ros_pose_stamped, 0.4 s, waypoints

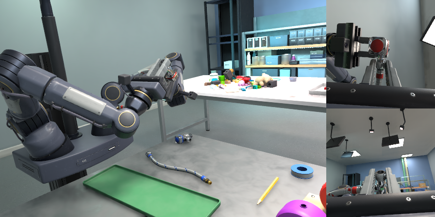R 540 37 325, 0 79 61, 100 0 -1, 20. L 502 66 295, 35 -75 57, 0 61 80, 18. Camera 1044 -550 380, -64 72 -24, 76 64 -11
right_pose: {position: {x: 0.5400, y: 0.0367, z: 0.3249}, orientation: {x: -0.313, y: -0.310, z: -0.633, w: 0.637}}
right_gripper: {position: 0.0200}
left_pose: {position: {x: 0.5020, y: 0.0664, z: 0.2954}, orientation: {x: 0.437, y: 0.159, z: 0.079, w: 0.882}}
left_gripper: {position: 0.0185}

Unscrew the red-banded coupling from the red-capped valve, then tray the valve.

right_pose: {position: {x: 0.5394, y: 0.0353, z: 0.3214}, orientation: {x: -0.278, y: -0.276, z: -0.651, w: 0.650}}
right_gripper: {position: 0.0000}
left_pose: {position: {x: 0.5018, y: 0.0644, z: 0.2967}, orientation: {x: 0.385, y: 0.161, z: 0.066, w: 0.906}}
left_gripper: {position: 0.0000}
